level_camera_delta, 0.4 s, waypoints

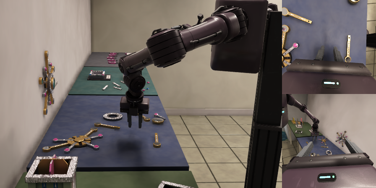R 215 141 1700, -65 7 -75, -71 -39 58, 110. L -11 470 1229, 3 95 31, 99 0 -10, 30. Base. Camera 539, 1 27 96, 100 -3 0

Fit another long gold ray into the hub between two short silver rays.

R500500500500500500500 L586511485517489499501 B500500500
